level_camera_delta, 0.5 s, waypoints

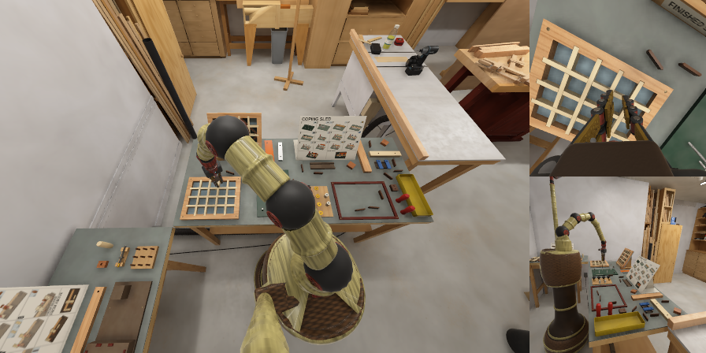R -274 943 499, 0 100 0, 86 0 51, 17. Base. Camera 1887, 0 87 50, 100 -1 0

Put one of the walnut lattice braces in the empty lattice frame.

R520505612501430499500 B500500500
